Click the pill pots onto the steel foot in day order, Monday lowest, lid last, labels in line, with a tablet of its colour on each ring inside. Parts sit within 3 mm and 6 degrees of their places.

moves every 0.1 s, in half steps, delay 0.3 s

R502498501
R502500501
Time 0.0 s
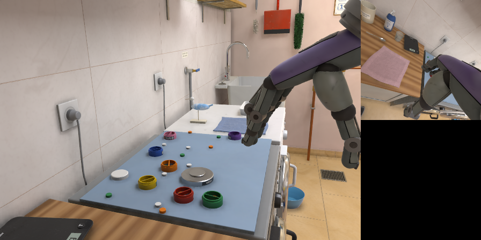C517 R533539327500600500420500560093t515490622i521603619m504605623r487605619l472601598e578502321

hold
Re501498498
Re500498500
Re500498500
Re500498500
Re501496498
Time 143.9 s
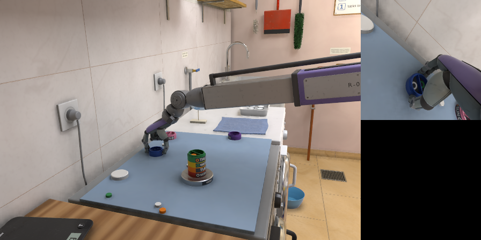C517 R474613511500600501405500532054t515512622i524582623m506580623r491532578l481532571e523558493

Ri500497500
Ri500497500
Ri500496500
Rt500502500i500501500m500499500
Rt500511499i500497500m500495499r500499498l501500499
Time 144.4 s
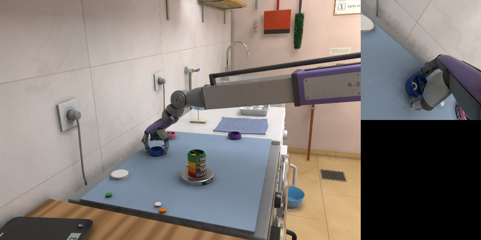C517 R474613511500600501405500532055t515510622i524578623m506581623r491532578l481532571e523558493

Rt501520497i499493499m500490498r500499496l502500497
R502496501t502523495i499488498m500489497l502499496
R502492501i499487499r500499496l502499496
R504486500t502523495i499486498m500487497r500499496l502499496
R509476494500504500500r500499496l501500496
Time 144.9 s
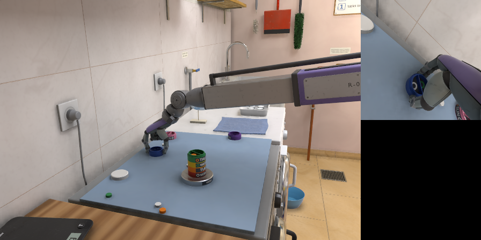C517 R474613511500600500405500532050t515514622i524578623m506579623r491531576l482531568e523558493

R514468485500510500500t501522495r500499496l501500496
R521462473500518500500r500499496l501500496
R528462461500526500500i498487499r500499496l501500497
R534464453500530500500t502523495r500499496l500500497
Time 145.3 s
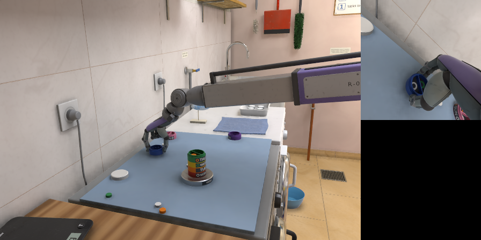C517 R474609510500600500406500534049t515514622i524577623m506578622r492530572l483530563e524555491

R538466448500534500500r500500496
R539466447500536500500r500500496l500501498
R540466445500536500500
R540466445500536500500r500500497
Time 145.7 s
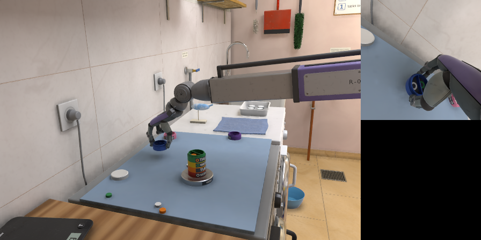C517 R480602501500600500414500552049t515514622i524577623m506578622r492529568l483530558e530548477

R539466447500536500500
R539466447501536498500
R539466447499536497500
R540468445498536499500
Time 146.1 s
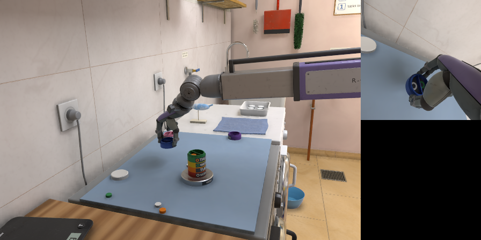C517 R489595489500600501431499573049t516514622i524577623m506578622r492529565l483531556e535542461

R540472445500534500500
R540478445501534498500
R538484446499536497500
R538494446498536499500
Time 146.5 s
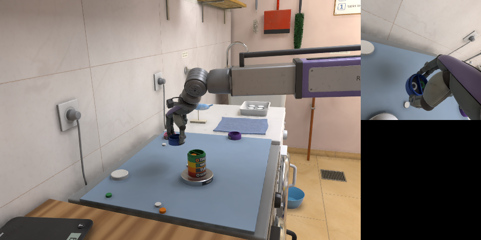C517 R497588478500600501453499588049t516514622i524577623m506578622r492529565l483531556e538537447

R538500448498536499500
R536504452498532499500
R530504458499526497500
R522504471499520497500
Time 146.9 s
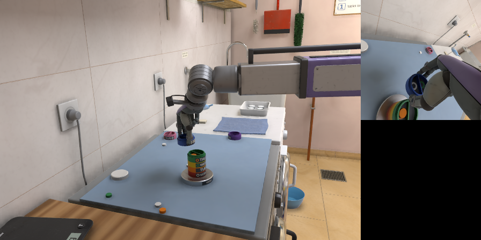C517 R505586466500600501478499598049t516514622i524577623m506578622r492529565l483531556e540535434

R513502482498512499500
R507500492498506499500
hold
hold
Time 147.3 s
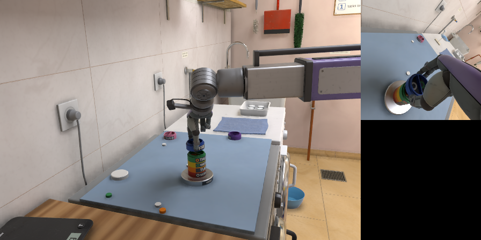C517 R510587458500600501496499600049t516514622i524577623m506578622r492529565l483531556e540536428

hold
hold
hold
R502500501
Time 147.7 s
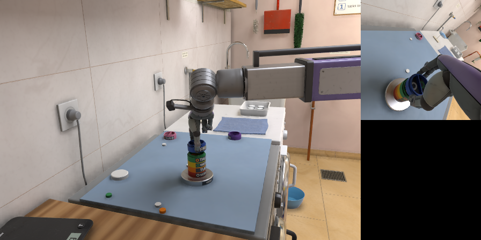C517 R511587458501600501497499600049t516514622i524577623m506578622r492529565l483531556e540536428

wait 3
R502502501500498504500
R503506502499498506500
R503510502499498506500
R503512502499498506500
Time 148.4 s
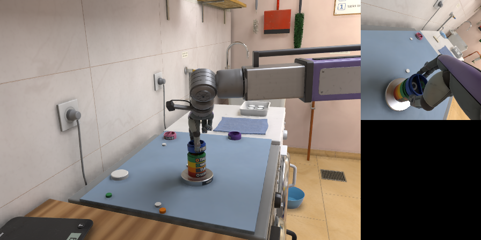C517 R510587458501600501497499600049t516514622i524577623m506578622r492529565l483531556e540536428

R502510501
R502508501
R502506501
hold
